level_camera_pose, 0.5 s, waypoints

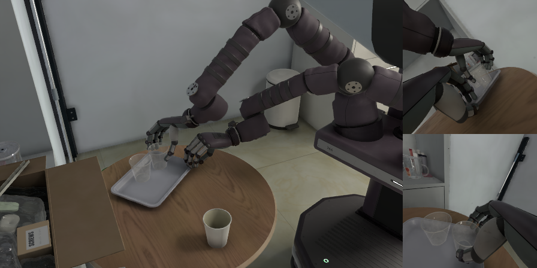R -162 767 1077, -42 87 -27, -77 -18 62, 57, tips 15 4 140, 21 77 141, 4 74 141, -13 71 136, -27 73 121. L -52 802 1062, -61 76 -20, 73 65 23, 8, tips 15 -29 139, 21 -50 141, 4 -53 140, -13 -49 136, -27 -48 121. Camera 1528, -1 55 84, 100 2 0
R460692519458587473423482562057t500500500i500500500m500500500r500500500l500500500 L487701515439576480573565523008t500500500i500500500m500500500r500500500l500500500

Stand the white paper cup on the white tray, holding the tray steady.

R461682516459587473423482561099t500480499i500523500m500525500r500528500l500528500 L487701516439577481573564524000t501493498i499505498m500502499r500501500
